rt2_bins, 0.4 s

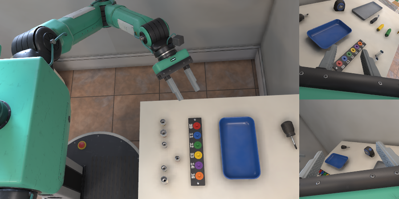R 540 -368 316, 75 64 -15, 61 -76 -20, 110. L 507 148 174, 44 -80 -42, -82 -54 16, 51. Camera 520 -273 1085, -13 40 -91, 99 1 -14

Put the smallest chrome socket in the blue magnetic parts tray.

0 127 127 128 128 128 128 0 101 69 91 162 135 143 163
